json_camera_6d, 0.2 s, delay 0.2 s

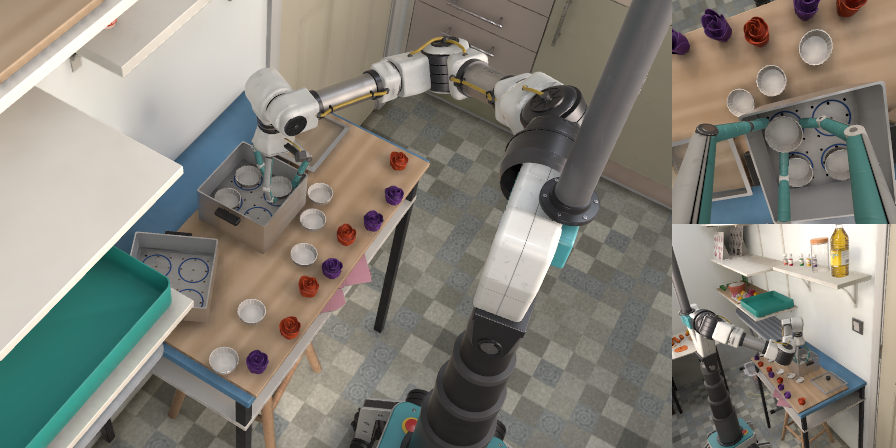R -124 -81 2007, 1 59 81, -97 21 -14, 52, tips 0 -33 199, 27 16 200, -28 16 199. Base. Camera 1640, 8 -60 -79
{"arm": {"position": [-0.124, -0.081, 2.007], "rotation": [0.247, 0.784, -0.570, -0.969, 0.207, -0.135], "gripper": 0.052, "thumb": [0.000, -0.033, 0.199], "index": [0.027, 0.016, 0.200], "middle": [-0.028, 0.016, 0.199]}, "base": [0.000, 0.000, 0.000]}

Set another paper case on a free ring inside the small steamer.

{"arm": {"position": [-0.126, -0.072, 2.020], "rotation": [0.247, 0.785, -0.568, -0.969, 0.205, -0.138], "gripper": 0.049, "thumb": [0.000, -0.032, 0.200], "index": [0.026, 0.016, 0.199], "middle": [-0.026, 0.015, 0.199]}, "base": [0.000, 0.000, 0.000]}
